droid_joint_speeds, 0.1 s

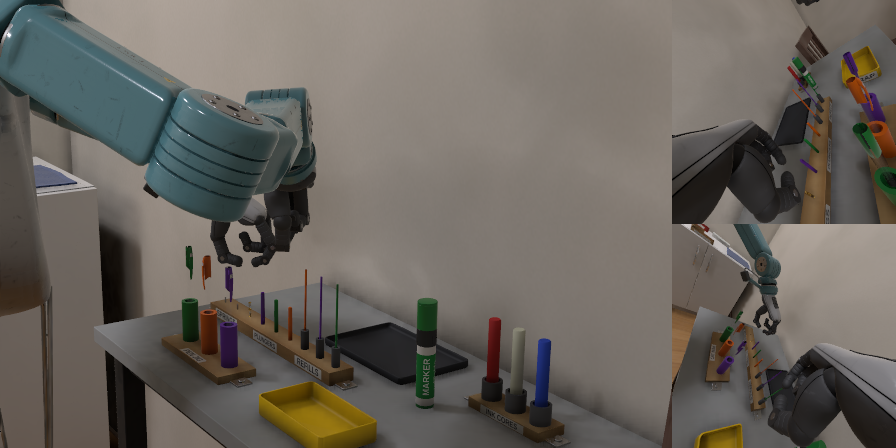R joints 42 65 -56 124 61 -47 7, 410 -195 996, 7 8 -99, 67 74 10, 4, tips 17 33 106, 18 61 108, 7 43 74. L joints 57 34 -82 86 53 -33 10, 506 80 882, 7 -8 -99, -66 75 -10, 5, tips 17 -32 106, 18 -61 108, 6 -43 70. Torso joints 404. Base. Camera -284 -1341 1384, 54 80 -26, 83 -55 1

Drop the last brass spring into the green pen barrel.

[0.00, 0.00, 0.00, 0.00, 0.00, 0.00, 0.00, 0.96, 0.000, 0.000, 0.000, 0.000, 0.000, 0.000, 0.000, 0.000, 0.000, -0.10, -0.27, -0.17, -0.75, 0.49, 0.47, -0.62, 0.95, 0.000, 0.000, 0.000, 0.000, 0.000, 0.000, 0.000, 0.000, 0.000, 0.000, 0.000, 0.000, 0.00]
